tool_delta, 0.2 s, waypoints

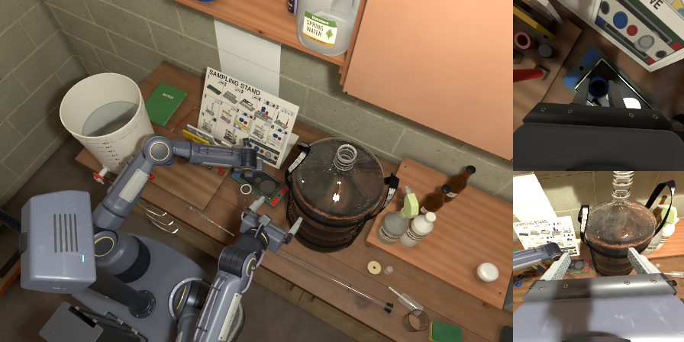R 40 987 392, 47 47 75, 85 0 -53, 109. L -60 1393 732, 0 96 29, 100 0 -1, 33. Base. Camera 1448, -2 89 46, 100 2 0

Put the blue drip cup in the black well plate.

R500500500 L499500502500500500467
